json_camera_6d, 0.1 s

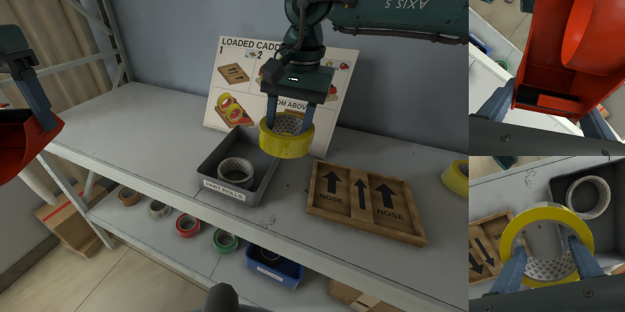R 105 -56 428, -1 77 64, -89 -30 34, 56. L -319 -50 313, 0 82 58, -100 4 -4, 75. Base. Head -3 40. Camera 414, 0 -76 -64
{"right": {"position": [0.105, -0.056, 0.428], "rotation": [-0.452, 0.568, -0.688, -0.892, -0.296, 0.342], "gripper": 0.056}, "left": {"position": [-0.319, -0.050, 0.313], "rotation": [0.056, 0.577, -0.815, -0.998, 0.035, -0.044], "gripper": 0.075}, "base": [0.000, 0.000, 0.000], "head": [-0.051, 0.700]}

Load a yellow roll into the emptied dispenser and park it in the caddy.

{"right": {"position": [0.105, -0.056, 0.427], "rotation": [-0.452, 0.568, -0.687, -0.892, -0.296, 0.342], "gripper": 0.062}, "left": {"position": [-0.319, -0.051, 0.312], "rotation": [0.056, 0.576, -0.815, -0.998, 0.035, -0.044], "gripper": 0.060}, "base": [0.000, 0.002, -0.016], "head": [-0.049, 0.699]}
